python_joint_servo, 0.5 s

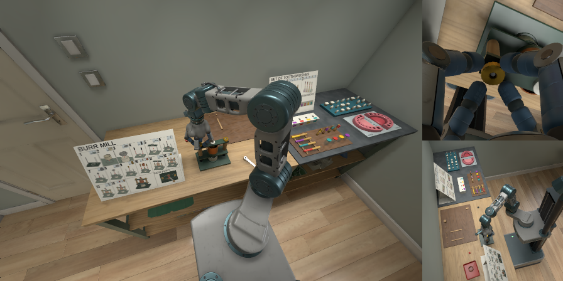R joints 44 -79 9 107 0 63 147, 467 82 1000, 0 0 -100, -38 -93 0, 30, tips 0 -26 156, 25 0 156, 0 23 155, -24 0 155. Torso joints 594. Base. Head -15 50. Camera 15 143 1562, 62 -17 -76, -26 -97 0
arm.servo_j([0.776, -1.376, 0.165, 1.875, -0.005, 1.104, 2.560])
arm.gripper.move(0.030)
arm.move_thumb(0.000, -0.026, 0.156)
arm.move_index(0.025, 0.000, 0.156)
arm.move_middle(0.000, 0.023, 0.155)
arm.move_ring(-0.024, 0.000, 0.155)
torso.move(0.594)
base.move(0.000, 0.000, 0.000)
head.move(-0.264, 0.871)

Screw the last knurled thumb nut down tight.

arm.servo_j([0.776, -1.377, 0.168, 1.873, 0.001, 1.101, 1.385])
arm.gripper.move(0.040)
arm.move_thumb(0.000, -0.029, 0.157)
arm.move_index(0.029, 0.000, 0.157)
arm.move_middle(0.000, 0.029, 0.157)
arm.move_ring(-0.030, 0.000, 0.158)
